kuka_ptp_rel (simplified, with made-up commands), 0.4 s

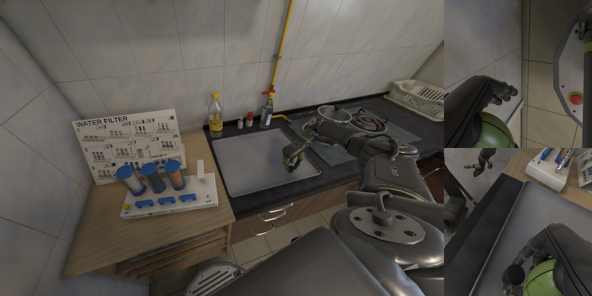R joints 52 70 -70 51 124 -92 -100, 348 -519 874, -26 5 -96, 20 98 -1, 13, tips 15 26 124, 15 64 125, 7 43 68, -10 40 60, -21 40 55. L joints 25 29 -124 62 57 -37 105, 28 256 496, -76 -24 -61, -39 -59 71, 96, tips 15 12 123, 21 -106 124, 4 -106 125, -13 -107 122, -28 -104 102. Torso joints 472. Base. Head -25 45. Camera 95 -36 1444, 64 -30 -71, -42 -91 0

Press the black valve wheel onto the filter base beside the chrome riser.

R: PTP_REL {A1 7.02, A2 1.69, A3 -0.45, A4 9.52, A5 1.51, A6 7.24, A7 20.96}
R: GRIP(0.4)
R: SET_thumb({thumb_x -1.0, thumb_y -8.0, thumb_z 3.0})
R: SET_index({index_x -1.3, index_y 8.1, index_z 3.0})
R: SET_middle({middle_x 0.1, middle_y 0.1, middle_z -3.9})
R: SET_ring({ring_x 0.1, ring_y 0.3, ring_z -1.5})
R: SET_little({little_x -1.1, little_y 0.6, little_z -2.7})
L: PTP_REL {A1 -0.06, A2 -0.09, A3 0.01, A4 -0.21, A5 0.13, A6 0.07, A7 -0.14}
